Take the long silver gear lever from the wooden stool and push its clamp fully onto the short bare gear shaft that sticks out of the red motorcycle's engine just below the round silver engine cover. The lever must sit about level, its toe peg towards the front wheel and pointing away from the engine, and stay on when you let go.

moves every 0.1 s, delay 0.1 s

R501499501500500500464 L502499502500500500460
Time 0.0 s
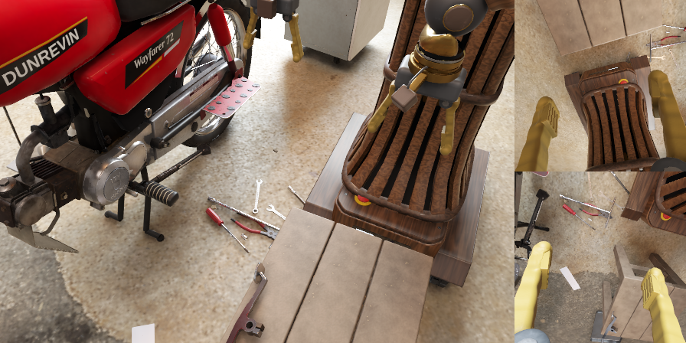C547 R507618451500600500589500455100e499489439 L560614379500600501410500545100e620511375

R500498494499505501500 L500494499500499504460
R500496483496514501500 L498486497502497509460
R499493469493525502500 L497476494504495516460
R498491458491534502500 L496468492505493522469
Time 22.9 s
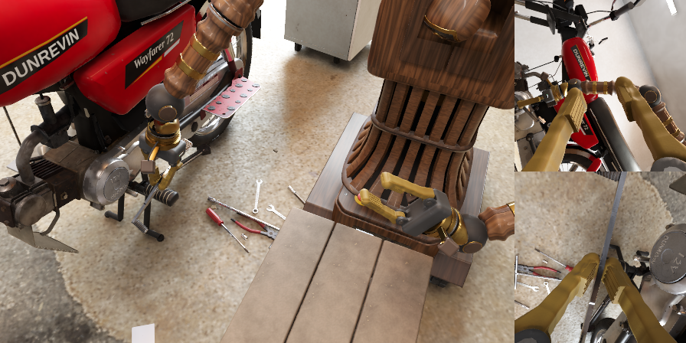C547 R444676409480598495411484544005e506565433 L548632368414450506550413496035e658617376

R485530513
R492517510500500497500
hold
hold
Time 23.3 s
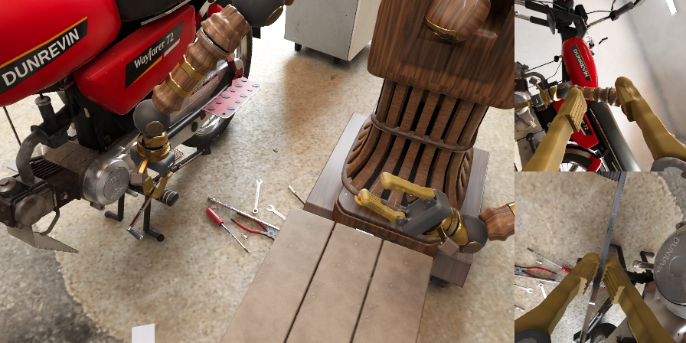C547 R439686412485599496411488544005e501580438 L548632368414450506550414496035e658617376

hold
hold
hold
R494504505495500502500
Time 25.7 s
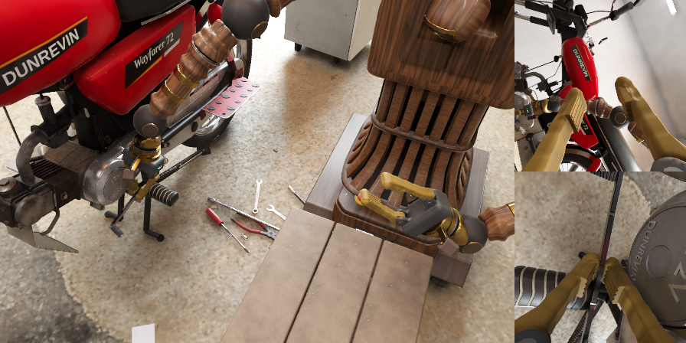C547 R425697420469594486414479547005e494593449 L548632368414450506550414496035e658617376

R497495510489503510500
R500496511489503510500 L501498501
R500497510490503512500
R499497509494504514500
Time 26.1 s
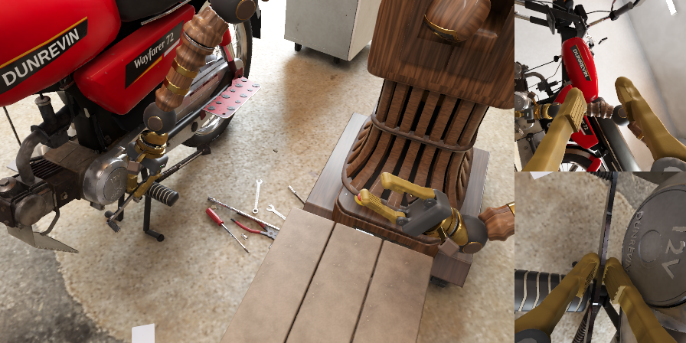C547 R424697421460588476418476552006e489588454 L548632368414450506550414496035e658617376

R497496509499504515500
R496496508504504517500
R495496508506503518500
R493496508507503519500
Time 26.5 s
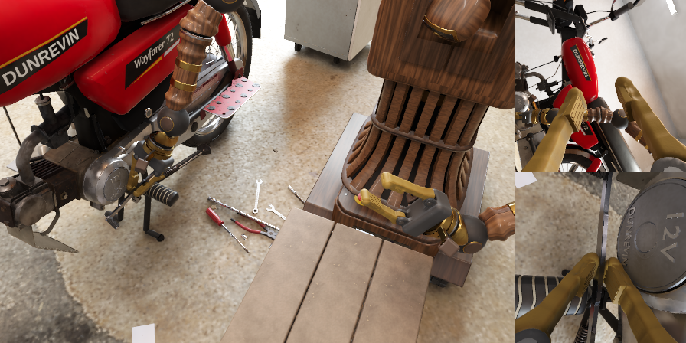C547 R423697422446581476424466556006e484587465 L548632368414450506550414496035e658617376

R492495508507502519500
R490495508508501520500
R488495509507500521500
R486495510506501519500
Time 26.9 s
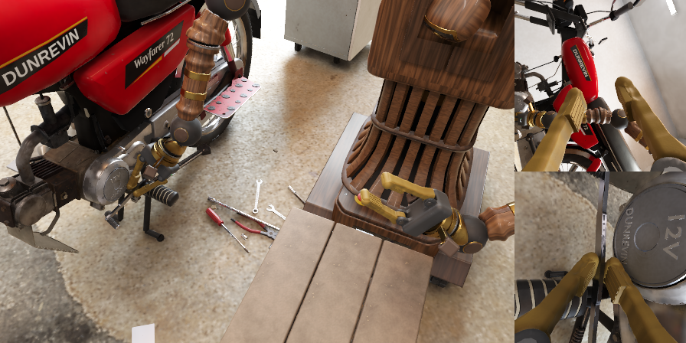C547 R423696422433572482432451554007e486589462 L548632368414450506550414496035e658617376

R484495511505502516500
hold
hold
R487496509
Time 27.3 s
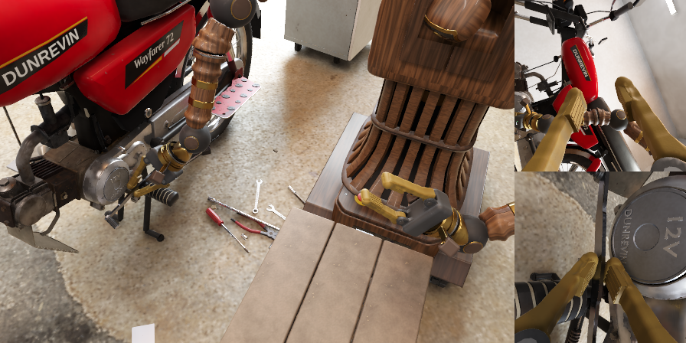C547 R423696422426565485438442553009e488592459 L548632368414450506550414496035e658617376

R491496507502501505500
R495496505
R499496503501500504500
R502497501501500503500
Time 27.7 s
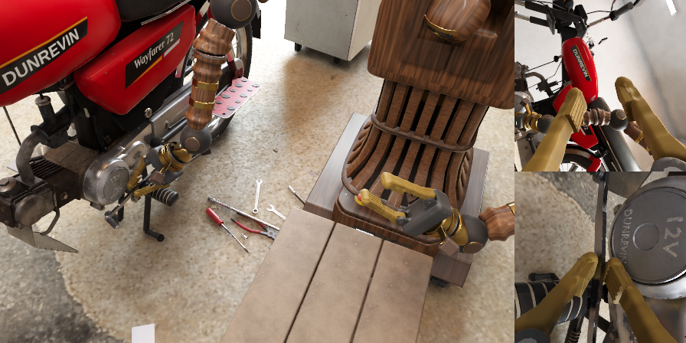C547 R423696422425565485439441553009e488592458 L548632368414450506550414496035e658617376

R505497499
R506497499501500501500
hold
hold
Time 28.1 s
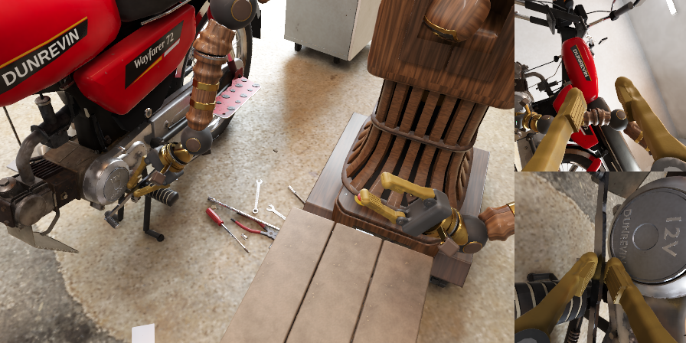C547 R423696422425564486439440552009e488593458 L548632368414450506550414496035e658617376

hold
hold
R504498500500500501510
R502499501500500501506
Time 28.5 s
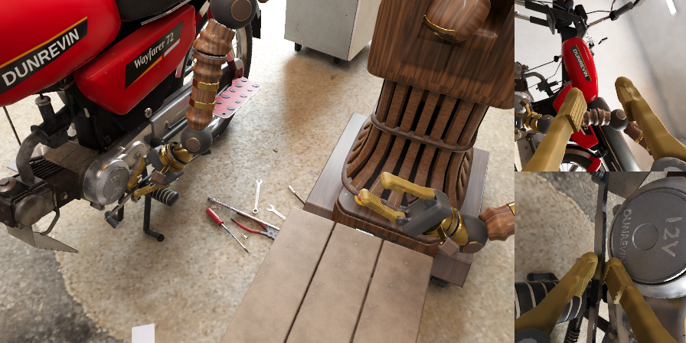C547 R423696422425564486439440552009e488592458 L548632368414450506550414496035e658617376

hold
R499498504
R506494504500500500500
R512489504
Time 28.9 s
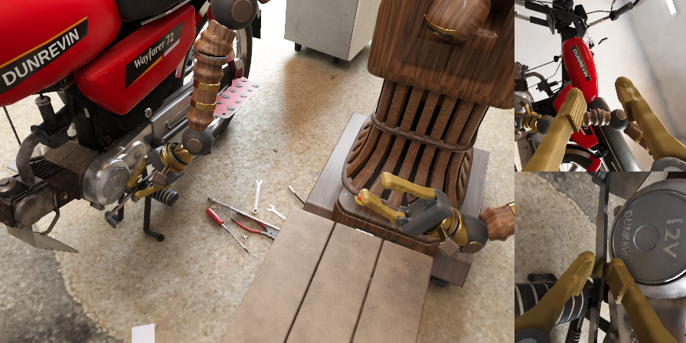C547 R423696422424564485439440552015e489593458 L548632368414450506550414496035e658617376

R519483504
R525480504500500500525
R532477503
R538475502
